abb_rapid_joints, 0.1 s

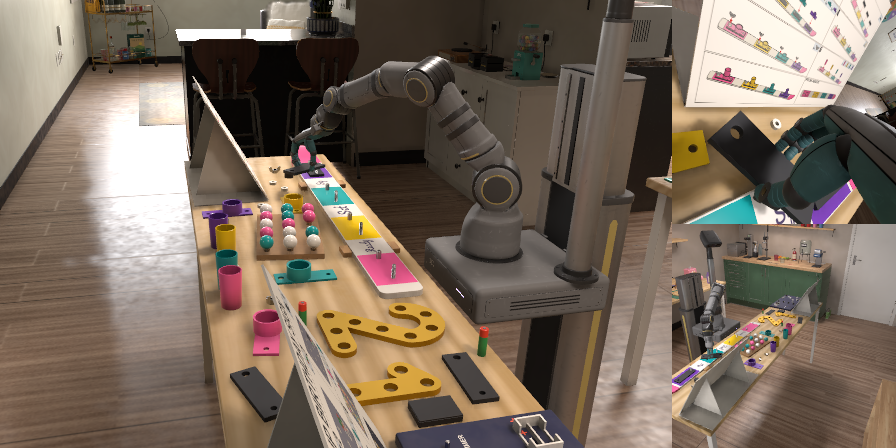R joints 26 32 -38 87 36 32 -23, 394 -441 80, 1 0 -100, 58 -82 0, 37, tips 12 12 105, 17 61 105, 3 62 105. Torso joints 429. Base. Camera 750 1253 589, -24 -90 -36, -97 25 2
MoveAbsJ [26.0,32.4,-37.9,87.3,35.8,31.9,-22.9], vmax, fine, tool0;
g_MoveTo 37.0;
Set_thumb [12.0,11.8,104.7];
Set_index [17.4,61.2,105.3];
Set_middle [3.0,61.6,105.4];
Set_torso [429.1];
Set_base [0.0,0.0,0.0];

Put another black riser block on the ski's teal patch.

MoveAbsJ [6.2,38.0,-58.5,91.1,27.7,33.3,9.8], vmax, fine, tool0;
g_MoveTo 22.5;
Set_thumb [13.5,27.9,101.8];
Set_index [17.0,51.4,103.3];
Set_middle [3.3,55.9,104.0];
